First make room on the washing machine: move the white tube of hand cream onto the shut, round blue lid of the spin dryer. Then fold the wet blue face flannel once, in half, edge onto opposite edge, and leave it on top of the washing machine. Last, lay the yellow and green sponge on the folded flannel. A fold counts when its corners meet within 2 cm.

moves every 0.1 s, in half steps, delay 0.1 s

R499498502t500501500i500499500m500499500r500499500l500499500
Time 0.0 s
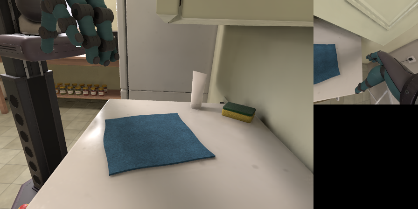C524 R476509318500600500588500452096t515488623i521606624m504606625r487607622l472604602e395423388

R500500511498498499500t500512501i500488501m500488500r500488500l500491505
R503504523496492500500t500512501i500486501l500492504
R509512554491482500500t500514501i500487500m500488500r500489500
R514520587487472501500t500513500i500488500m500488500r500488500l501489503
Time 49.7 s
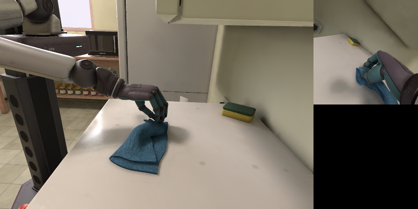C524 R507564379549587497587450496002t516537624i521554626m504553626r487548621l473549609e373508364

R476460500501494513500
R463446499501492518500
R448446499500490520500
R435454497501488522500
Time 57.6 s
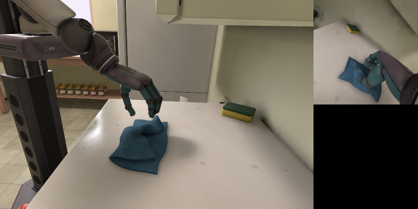C524 R495555367517599499597483481042t515518625i521575626m504575625r488576622l472578609e390454366

R504500476510548498500
R507500475510548498500
R507500475510548498500e498548486
R509500475510548498500e501540487
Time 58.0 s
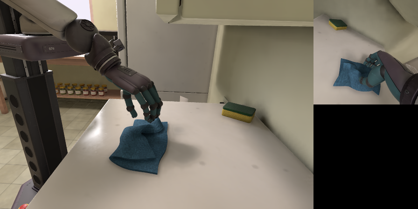C524 R496555363518598500588484456042t515518625i521575626m504575625r488576622l472578609e388461363

R506500476509548500500e509538489
R508500477509548500500
R508500477509548500500
R509502475510548498500
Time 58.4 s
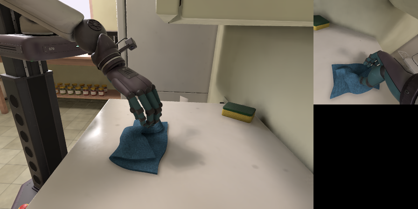C524 R498556359519598501573487433042t515518625i521575626m504575625r488576622l472578609e390467362

R509502475508548497500e531526494
R508502477508546497500e533526495
R508502477509546500500e535522496
R510502478509548500500e537518497
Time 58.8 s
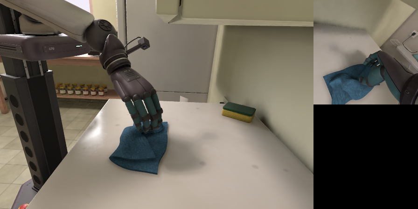C524 R499556355520598501553490416042t515518625i521575626m504575625r488576622l472578609e394470361

R510504478509548500500e540518498
R510504478510548498500e544518500
R510502478510548498500e539516500
R510502478510546498500e541518501
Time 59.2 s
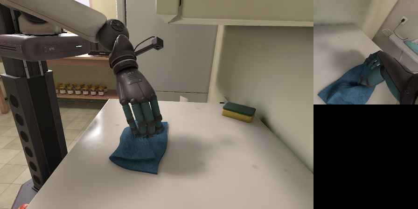C524 R501557351521598501529495404042t515518625i521575626m504575625r488576622l472578609e401473361

R509504480509544500500e543520502
R508504482507538499500
R507502485504530500500
R504500491503522499500
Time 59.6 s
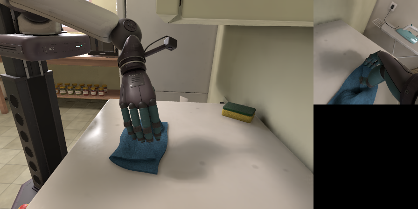C524 R503558348522598501506499400042t515518625i521575626m504575625r488576622l472578609e406476361

hold
hold
hold
hold
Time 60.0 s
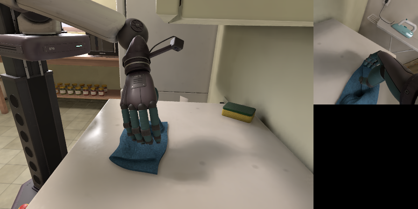C524 R503558346522598500498500400042t515518625i521575626m504575625r488576622l472578609e408476361

R499502502499504502500
R501508503494508504500
R503518503490516509500
R504526506484520512500
R504532506484520512500
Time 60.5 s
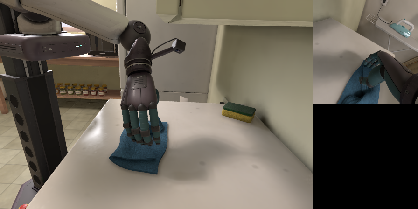C524 R504559346519598496493497400042t515518625i521575626m504575625r488576622l472578609e413477362

R502534505485516509500
R500532504490510507500
R499526502
hold
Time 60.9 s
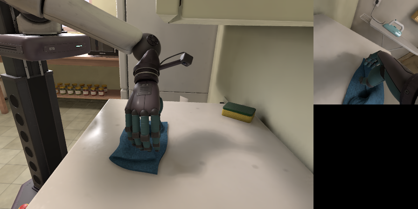C524 R504565347513598487485489402042t515518625i521575626m504575625r488576622l472578609e420480364

hold
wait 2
R499500502
R499504502
R499506502
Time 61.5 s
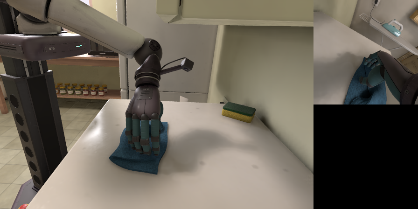C524 R504566347513598487485489402042t515518625i521575626m504575625r488576622l472578609e421481364

R497508501
R497510501
R497510501
R497512501e498514499
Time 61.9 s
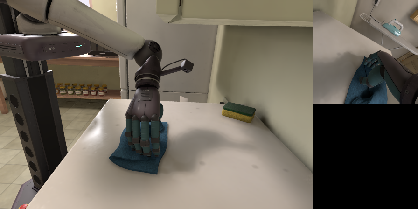C524 R504567347513598487485489402042t515518624i521575626m504576625r488576622l472578609e421481364

R499498502e502500501
hold
hold
Rt499499500m501499500
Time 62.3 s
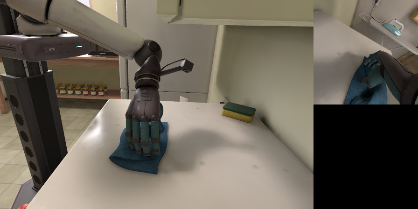C524 R504567347513598487485489402042t515519624i521575626m504576625r488576622l472578609e421481364

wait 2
R497502501501500498500
R498502499504500495500t500499500
hold
R498502499m499500501
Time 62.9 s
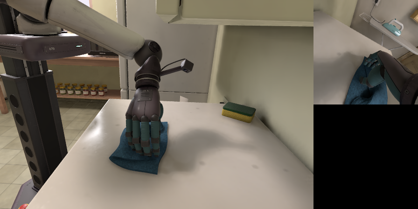C524 R504567347514598488485490402042t515518624i521575626m505575625r488576622l472578609e420481364

R499502502
hold
hold
R499502497502496501500t500487500i500511500m500514500r500513500l500511500
R499502493502492501500t500475499i500520500m500523500r500521500l500518498
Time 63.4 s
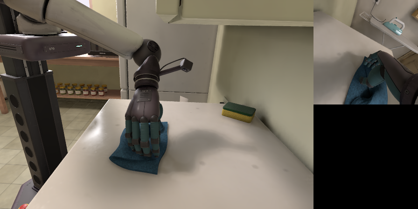C524 R504567347515598489485491402046t515517624i521578626m504577626r488578622l472581609e420481364

R499502488503492499500t500473498m500527498r500525498
R500502491503492499500t500476497m500521497r500514498
R501502494503492499500t500484497m500504499r500501500l500502499
R501502494m500494501r500495501
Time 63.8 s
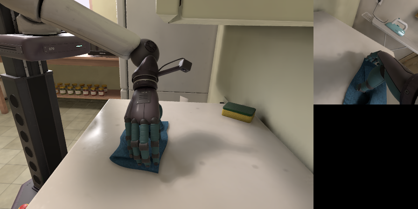C524 R504568345515598491489493401094t515491623i521595626m504604624r488600621l472596607e418481363

R501500494500494500500t500495499m500492502
R499500493500494500500t500499500m500495501
R501498494500494500500t500502500
R499500493t500504501
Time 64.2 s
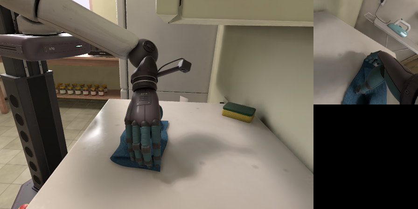C524 R504568344515599492493493400093t516488622i521595626m504596625r488596621l472596606e417480363

R500500491500496500500t499506501
R500500491500496500500t499507502
R500500491t499508502
R500500491500496500500t499509502
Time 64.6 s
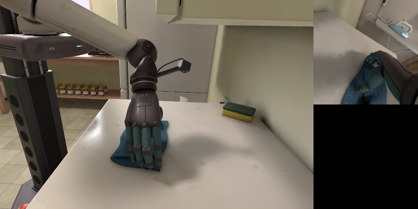C524 R505568342516599493495494400089t515492623i521595626m504596625r488596621l472596606e416480363

Rt499509501
Rt499509501
Rt499509501
R496500498
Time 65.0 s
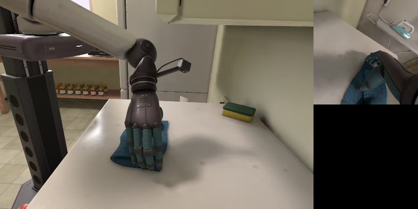C524 R505568342516599494496495400082t515498624i521595626m504596625r488596621l472596606e416480363

hold
Rt499507500
hold
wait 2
R496490498t499513500i500492500m500491500r500490500l500483503
